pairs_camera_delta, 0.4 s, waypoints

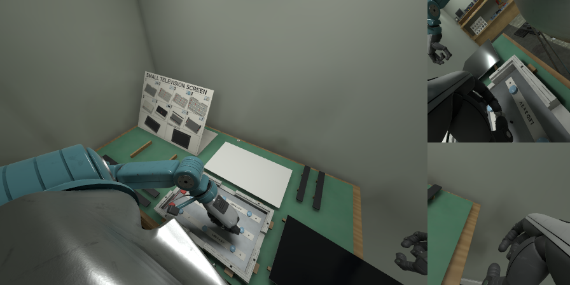R 475 279 396, -11 56 82, 79 -45 41, 13, tips 18 28 106, 17 67 107, 6 44 75. L 32 261 480, 5 74 67, -88 -29 38, 2, tips 18 -34 106, 19 -57 107, 7 -45 63. Base. Head 45 43. Camera 554, 0 -73 -69

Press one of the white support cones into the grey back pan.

R: position x=+0 y=+0 z=+0 grip=+1 thumb thumb_x=+1 thumb_y=+0 thumb_z=+0 index index_x=+0 index_y=+0 index_z=+0 middle middle_x=+0 middle_y=+0 middle_z=+0 | L: position x=+1 y=+10 z=+11 rotation rx=-0.5 ry=-0.4 rz=-0.3 grip=-2 thumb thumb_x=+2 thumb_y=-14 thumb_z=-8 index index_x=+2 index_y=+13 index_z=-7 middle middle_x=+0 middle_y=+0 middle_z=+0 | base forward=+0 left=+0 turn_left=+0.0
